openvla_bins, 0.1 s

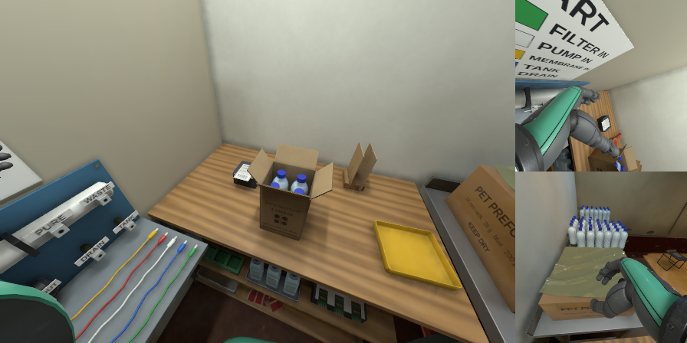R 724 -61 405, 44 44 78, 73 33 -60, 37, tips 14 21 124, 24 73 125, 6 73 125, -10 40 66, -21 39 60. L -440 -30 262, 76 -36 54, 60 9 -79, 96, tips 15 12 123, 21 -106 124, 4 -106 125, -13 -107 122, -28 -104 102. Base. Head 8 38. Camera 604, 0 -78 -63

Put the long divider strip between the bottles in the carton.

128 128 128 128 128 128 99 128 128 128 128 128 128 128 128 128 128 128 128 128 128 128 128 128 128 128 128 128 255 128 128 128 128 128 128 128 128 128 128 128 128 128 128 128 126 121 140 128 128
